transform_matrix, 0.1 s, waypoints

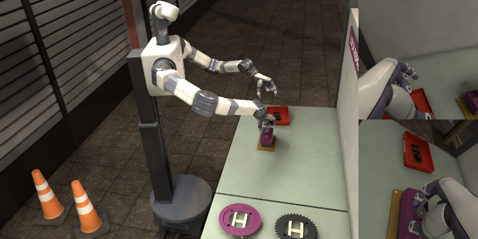R 568 -188 84, 0 1 -100, 53 85 0, 28, tips 16 27 124, 24 66 125, 8 73 127, -10 40 66, -22 39 59. L 604 27 185, 10 -56 -82, -98 7 -17, 49, tips 15 -3 125, 15 -90 126, 6 -44 74, -10 -40 66, -22 -39 59. Base. Camera 461 -1702 1101, -19 84 -51, 98 15 -13
right matrix: -0.848 0.530 -0.004 0.568 0.530 0.848 0.006 -0.188 0.006 0.003 -1.000 0.084; gripper: 0.028; thumb: 0.016 0.027 0.124; index: 0.024 0.066 0.125; middle: 0.008 0.073 0.127; ring: -0.010 0.040 0.066; little: -0.022 0.039 0.059
left matrix: -0.155 -0.983 0.103 0.604 -0.824 0.071 -0.563 0.027 0.545 -0.172 -0.820 0.185; gripper: 0.049; thumb: 0.015 -0.003 0.125; index: 0.015 -0.090 0.126; middle: 0.006 -0.044 0.074; ring: -0.010 -0.040 0.066; little: -0.022 -0.039 0.059
base: 0.000 0.000 0.000

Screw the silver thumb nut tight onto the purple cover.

right matrix: -0.848 0.530 -0.006 0.588 0.530 0.848 0.003 -0.188 0.007 -0.001 -1.000 0.082; gripper: 0.024; index: 0.023 0.067 0.125; middle: 0.006 0.065 0.125; little: -0.021 0.039 0.059
left matrix: -0.154 -0.984 0.092 0.606 -0.826 0.077 -0.558 0.026 0.542 -0.162 -0.824 0.183; ring: -0.010 -0.041 0.064; little: -0.021 -0.039 0.058
base: 0.000 0.000 -0.001
